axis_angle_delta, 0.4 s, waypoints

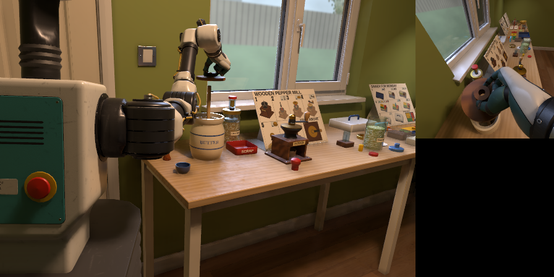R 768 -356 362, 59 31 -74, 45 -89 -1, 23, tips 15 21 124, 15 72 125, 7 45 62, -10 43 56, -22 42 51. Base. Camera -515 -254 461, 96 -7 -28, -6 -100 4

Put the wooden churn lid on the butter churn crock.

position: 1.1 0.2 -1.1; rotation: 0.02 -0.97 -0.26 0.6; gripper: 0.8; thumb: 0.1 1.7 -0.4; index: 0.2 -1.8 -0.4; middle: 0.0 0.0 0.0; ring: 0.0 -0.1 0.0; little: 0.0 0.0 0.0
base: 0.0 0.0 0.0
